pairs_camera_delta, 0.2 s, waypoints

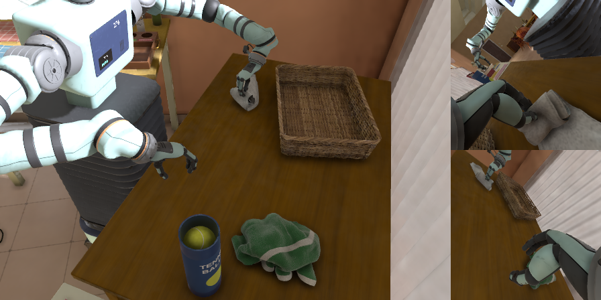R -114 50 751, 8 68 73, 92 -33 21, 44, tips 13 11 104, 18 68 105, 4 68 106. L 64 -209 1173, -6 80 60, 58 -46 67, 1, tips 13 -27 105, 18 -41 105, 7 -40 105. Base. Camera 1514, 0 -71 -70

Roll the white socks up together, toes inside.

R: position x=+0 y=+0 z=+0 rotation rx=-0.1 ry=+0.0 rz=+0.1 grip=+1 thumb thumb_x=+0 thumb_y=-1 thumb_z=+0 | L: position x=+9 y=-16 z=+11 rotation rx=-7.8 ry=-12.9 rz=-6.9 grip=-1 thumb thumb_x=+2 thumb_y=-25 thumb_z=-10 index index_x=-3 index_y=+17 index_z=-9 middle middle_x=-2 middle_y=+8 middle_z=-5 | base forward=+0 left=+0 turn_left=+0.0
